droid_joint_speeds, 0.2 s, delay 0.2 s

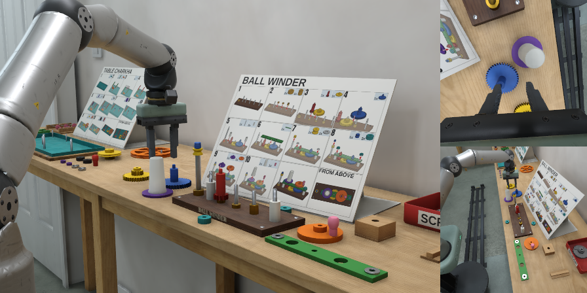R joints -47 48 -17 60 13 74 131, 559 406 83, 0 0 -100, -98 18 0, 44. Torso joints 391. Base. Camera -99 -717 328, 58 79 -17, 80 -60 -1

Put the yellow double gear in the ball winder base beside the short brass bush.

[-0.01, 0.00, 0.00, -0.01, 0.00, 0.00, 0.01, 0.60, 0.000, -0.005, 0.091, 0.00]
